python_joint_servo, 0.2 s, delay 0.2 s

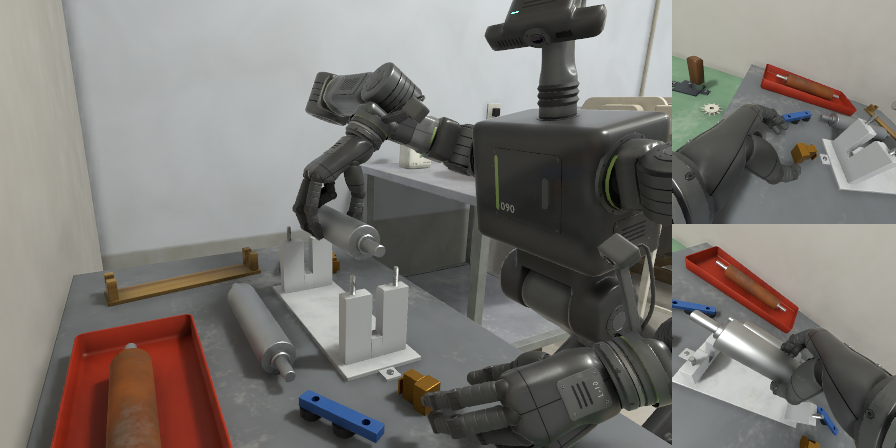R joints 121 22 -91 110 -106 87 -89, 485 -3 155, 1 5 -100, 100 -2 1, 37, tips 15 22 124, 25 74 125, 7 74 125, -10 42 56, -22 42 51. L joints 74 93 -85 127 41 -8 107, 462 272 46, 28 -80 -53, -95 -31 -2, 60, tips 15 -9 124, 23 -84 126, 6 -85 126, -10 -40 66, -21 -39 59. Torso joints 179. Base. Camera 738 584 340, -39 -88 -27, -92 40 0
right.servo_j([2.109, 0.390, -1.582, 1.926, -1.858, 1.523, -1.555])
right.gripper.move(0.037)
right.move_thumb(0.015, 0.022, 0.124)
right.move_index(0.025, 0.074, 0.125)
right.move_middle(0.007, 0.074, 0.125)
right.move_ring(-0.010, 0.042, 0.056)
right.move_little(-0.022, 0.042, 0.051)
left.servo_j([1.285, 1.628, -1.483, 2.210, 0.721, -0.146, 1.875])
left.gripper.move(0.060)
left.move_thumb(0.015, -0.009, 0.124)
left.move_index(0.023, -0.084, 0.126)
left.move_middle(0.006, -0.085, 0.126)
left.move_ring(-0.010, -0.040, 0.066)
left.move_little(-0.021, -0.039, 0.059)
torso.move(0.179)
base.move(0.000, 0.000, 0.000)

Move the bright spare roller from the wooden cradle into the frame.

right.servo_j([2.069, 0.398, -1.603, 1.960, -1.905, 1.483, -1.563])
right.gripper.move(0.022)
right.move_thumb(0.020, 0.063, 0.106)
right.move_index(0.022, 0.049, 0.118)
right.move_middle(0.005, 0.051, 0.116)
right.move_ring(-0.010, 0.042, 0.057)
right.move_little(-0.021, 0.042, 0.051)
left.servo_j([1.289, 1.628, -1.490, 2.211, 0.702, -0.145, 1.892])
left.move_thumb(0.015, -0.009, 0.125)
